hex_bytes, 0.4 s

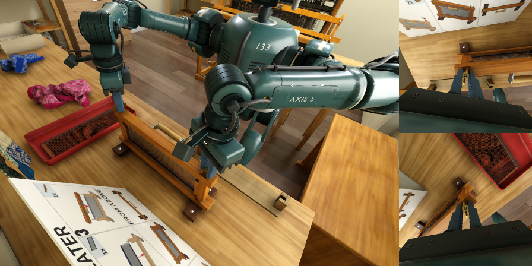R -205 353 439, 0 100 1, -32 -1 95, 15. L 53 353 233, -1 100 0, -54 0 84, 15. Base. Camera 537, 7 71 70, 100 -9 0

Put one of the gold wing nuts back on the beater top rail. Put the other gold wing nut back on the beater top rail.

7F58038017FA7F3D64BAD7FF8048057F77FDD81BAD800800800
